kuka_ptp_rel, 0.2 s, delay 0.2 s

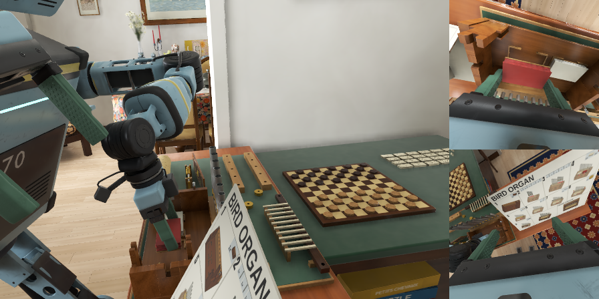R joints 131 73 -65 134 -83 95 -118, 402 -294 365, 49 11 -87, 3 -99 -11, 110. L joints 119 6 -105 111 -106 82 -60, 399 -24 95, 25 5 -97, -21 98 0, 84. Torso joints 413. Base. Camera 561 -511 453, -8 93 -36, 100 7 -5

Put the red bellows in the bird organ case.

L: PTP_REL {A1 -0.53, A2 -0.15, A3 -0.48, A4 -0.33, A5 -0.62, A6 -0.33, A7 0.09}
L: GRIP(73.8)
